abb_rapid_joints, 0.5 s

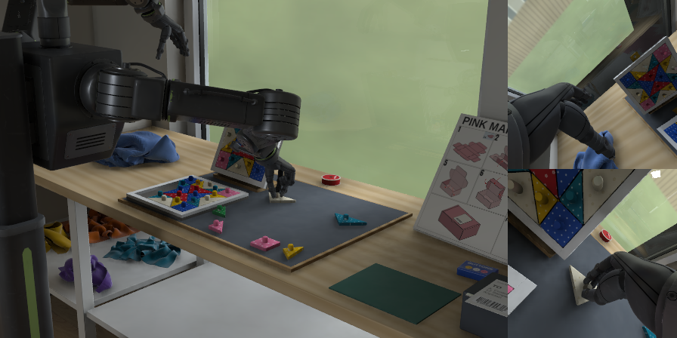R joints 80 40 -105 98 39 -56 79, 574 -154 32, 0 0 -100, 100 0 0, 7, tips 13 28 105, 20 47 106, 6 48 106, -8 34 55, -18 33 50. L joints 139 50 -121 108 91 -67 56, 529 209 364, 0 0 -100, -100 0 0, 81, tips 13 10 103, 18 -89 104, 3 -90 105, -11 -90 102, -24 -88 86. Torso joints 671. Base. Camera -681 -1322 624, 68 68 -29, 71 -71 0
T_ROB_R: MoveAbsJ [79.5,40.4,-105.3,97.7,39.3,-56.3,79.0], vmax, fine, tool0;
T_ROB_R: g_MoveTo 7.2;
T_ROB_R: Set_thumb [12.8,27.8,105.0];
T_ROB_R: Set_index [20.1,46.9,105.8];
T_ROB_R: Set_middle [5.6,48.5,105.8];
T_ROB_R: Set_ring [-7.9,34.3,55.5];
T_ROB_R: Set_little [-17.8,33.0,50.0];
T_ROB_L: MoveAbsJ [139.4,49.8,-120.7,108.3,91.2,-67.5,56.1], vmax, fine, tool0;
T_ROB_L: g_MoveTo 80.6;
T_ROB_L: Set_thumb [12.6,10.3,103.3];
T_ROB_L: Set_index [17.7,-89.0,104.3];
T_ROB_L: Set_middle [3.3,-89.5,105.2];
T_ROB_L: Set_ring [-10.5,-90.1,102.1];
T_ROB_L: Set_little [-23.7,-87.9,85.7];
Set_torso [670.6];
Set_base [0.0,0.0,0.0];

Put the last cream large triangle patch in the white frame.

T_ROB_R: MoveAbsJ [82.4,41.9,-104.4,101.3,42.4,-58.0,76.3], vmax, fine, tool0;
T_ROB_R: g_MoveTo 0.0;
T_ROB_R: Set_thumb [13.8,38.0,102.0];
T_ROB_R: Set_index [19.0,43.1,104.5];
T_ROB_R: Set_middle [5.2,43.9,103.6];
T_ROB_R: Set_ring [-8.9,34.3,51.1];
T_ROB_R: Set_little [-17.0,33.0,46.5];
T_ROB_L: MoveAbsJ [139.5,49.9,-120.7,108.3,91.2,-67.5,56.1], vmax, fine, tool0;
Set_base [-0.2,0.1,0.0];
